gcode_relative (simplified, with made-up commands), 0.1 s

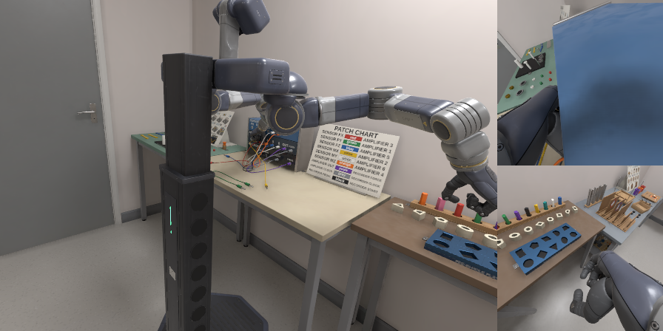R 245 -637 248, 30 32 -90, 42 -89 -18, 10, tips 17 29 106, 18 65 108, 6 43 74, -10 40 66, -21 39 59. L 675 478 118, 33 5 -94, 5 -100 -3, 4, tips 15 -34 105, 18 -63 108, 7 -45 63, -10 -43 55, -22 -42 51. Base. Camera -504 -718 496, 64 70 -30, 75 -66 6

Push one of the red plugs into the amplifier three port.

T1 G91 G1 X-0.4 Y0.0 Z0.1 A0.0 B0.0 C0.0 S10.4
T2 G91 G1 X-13.8 Y-3.0 Z15.3 A-0.1 B0.0 C2.5 S10.9
T2 M100 (thumb) 0.9 0.4 0.6
T2 M100 (middle) 0.0 1.0 3.0
